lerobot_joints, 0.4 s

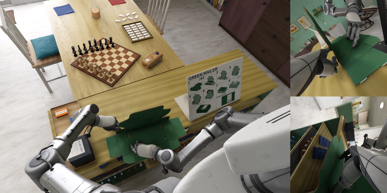R joints 31 22 -103 95 -36 -67 49, 417 41 762, 64 -23 -73, 40 92 6, 73, tips 9 -11 133, 18 108 135, 7 47 81, -11 43 72. L joints 44 39 -66 73 112 -54 -84, 562 154 761, -4 -15 -99, 19 97 -15, 0, tips 29 -90 94, 26 -159 99, 6 -48 80, -11 -43 71. Torso joints 844. Base. Camera 90 241 1779, 50 -29 -82, -43 -90 6
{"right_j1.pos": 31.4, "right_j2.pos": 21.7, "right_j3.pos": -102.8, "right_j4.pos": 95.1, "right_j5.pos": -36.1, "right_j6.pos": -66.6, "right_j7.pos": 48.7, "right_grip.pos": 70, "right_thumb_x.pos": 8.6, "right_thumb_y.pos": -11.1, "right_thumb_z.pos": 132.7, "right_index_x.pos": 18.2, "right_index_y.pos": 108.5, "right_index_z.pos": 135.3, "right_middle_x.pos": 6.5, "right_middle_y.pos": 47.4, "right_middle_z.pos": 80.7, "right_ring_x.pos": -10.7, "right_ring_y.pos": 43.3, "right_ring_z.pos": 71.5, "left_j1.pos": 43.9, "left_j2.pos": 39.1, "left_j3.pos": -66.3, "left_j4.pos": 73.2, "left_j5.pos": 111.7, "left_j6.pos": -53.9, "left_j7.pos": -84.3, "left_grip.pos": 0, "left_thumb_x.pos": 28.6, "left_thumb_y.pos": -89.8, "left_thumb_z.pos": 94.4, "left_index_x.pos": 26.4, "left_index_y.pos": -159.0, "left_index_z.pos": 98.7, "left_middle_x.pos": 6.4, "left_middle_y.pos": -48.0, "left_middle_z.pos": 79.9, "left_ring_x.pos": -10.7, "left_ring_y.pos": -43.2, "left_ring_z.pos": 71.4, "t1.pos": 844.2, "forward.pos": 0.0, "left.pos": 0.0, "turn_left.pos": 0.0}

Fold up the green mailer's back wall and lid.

{"right_j1.pos": 31.4, "right_j2.pos": 21.6, "right_j3.pos": -103.0, "right_j4.pos": 94.6, "right_j5.pos": -34.9, "right_j6.pos": -66.5, "right_j7.pos": 48.2, "right_grip.pos": 56, "right_thumb_x.pos": 8.9, "right_thumb_y.pos": -9.7, "right_thumb_z.pos": 133.1, "right_index_x.pos": 23.7, "right_index_y.pos": 98.2, "right_index_z.pos": 137.7, "right_middle_x.pos": 6.5, "right_middle_y.pos": 47.4, "right_middle_z.pos": 80.6, "right_ring_x.pos": -10.5, "right_ring_y.pos": 43.1, "right_ring_z.pos": 71.9, "left_j1.pos": 50.9, "left_j2.pos": 45.7, "left_j3.pos": -82.1, "left_j4.pos": 92.6, "left_j5.pos": 90.3, "left_j6.pos": -44.2, "left_j7.pos": -55.1, "left_grip.pos": 0, "left_thumb_x.pos": 28.5, "left_thumb_y.pos": -90.5, "left_thumb_z.pos": 93.5, "left_index_x.pos": 34.5, "left_index_y.pos": -150.2, "left_index_z.pos": 109.4, "left_middle_x.pos": 6.4, "left_middle_y.pos": -47.4, "left_middle_z.pos": 80.1, "left_ring_x.pos": -10.5, "left_ring_y.pos": -43.2, "left_ring_z.pos": 71.9, "t1.pos": 843.3, "forward.pos": 0.0, "left.pos": 0.0, "turn_left.pos": 0.0}
